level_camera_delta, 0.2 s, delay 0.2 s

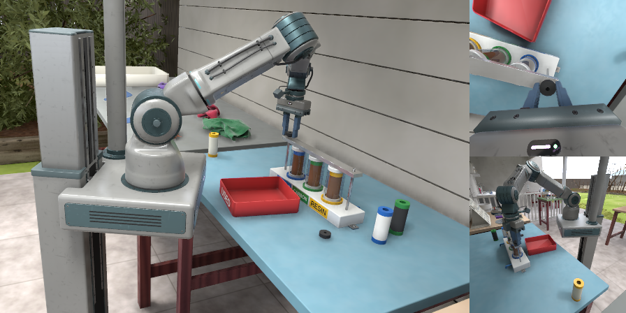R 222 380 1340, 0 100 0, -73 0 68, 31. Base. Camera 557, 3 34 94, 100 -7 0

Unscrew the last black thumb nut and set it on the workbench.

R499499500500500500511 B500500500
